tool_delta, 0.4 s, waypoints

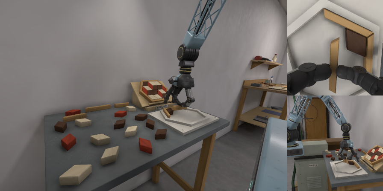R 219 217 697, 0 100 1, -47 -1 88, 6, tips 0 -18 158, 30 96 176, 0 11 160, -30 95 177. Base. Camera 295, 2 24 97, 100 -7 0

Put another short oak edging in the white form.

R432528501500500559494t500504497i500500500m500493496r500500500
